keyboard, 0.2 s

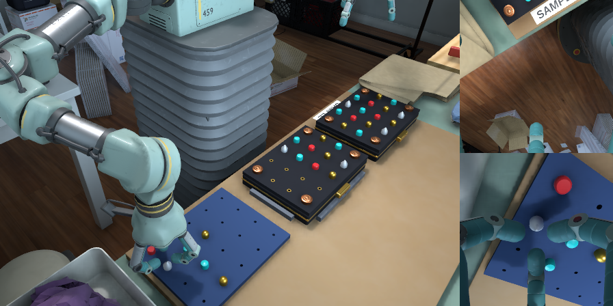R -117 598 403, 0 100 0, 69 0 73, 24, tips 0 -20 132, 17 10 132, -18 10 132. L 353 356 1014, 0 100 0, -70 0 -72, 142, tips 0 82 147, 71 -41 147, -71 -41 147. Base. Camera 661, 0 64 76, 100 -1 0

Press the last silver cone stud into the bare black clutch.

R> f4 x1
